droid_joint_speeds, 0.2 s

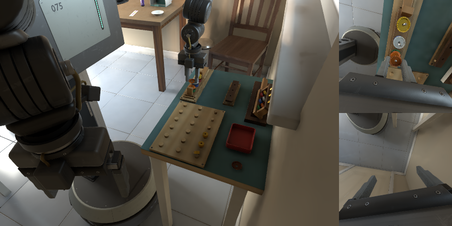R joints 132 46 -126 110 -77 24 -150, 480 -369 272, 0 0 -100, 88 47 0, 110. L joints 100 42 -120 133 -67 -10 91, 381 279 75, 0 -1 -100, 100 7 0, 31. Torso joints 690. Camera 696 -455 588, -39 64 -66, 88 48 -5

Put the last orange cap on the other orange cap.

[0.00, 0.00, 0.00, 0.00, 0.00, 0.00, 0.00, 0.00, -0.07, 0.00, -0.01, -0.04, 0.02, -0.06, -0.04, 1.00, 0.000]
